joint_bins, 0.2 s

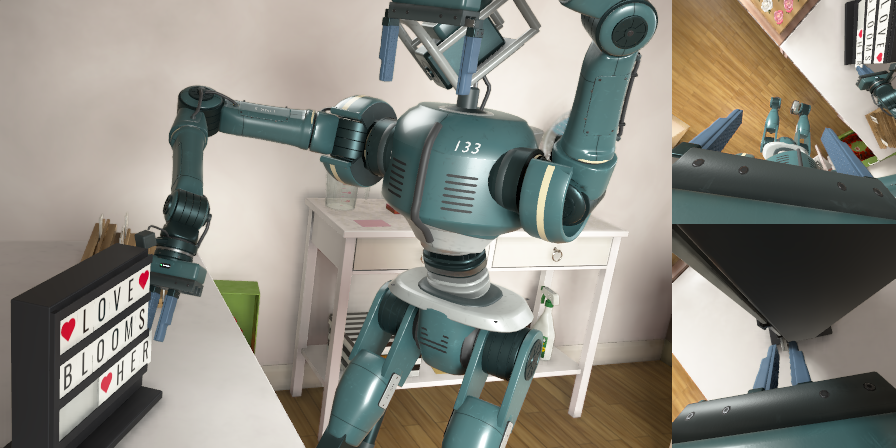R joints 100 52 -122 102 -109 39 -143, 546 -227 101, 46 21 -86, 41 -91 0, 15. L joints 160 13 -132 68 -25 106 -143, 399 121 556, 0 0 -100, 0 -100 0, 110. Torso joints 386. Base. Camera 1288 646 637, -78 -56 -28, -61 79 11

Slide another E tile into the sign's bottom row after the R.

132 145 126 145 123 132 129 35 128 128 128 128 128 128 128 255 128 128 128 128
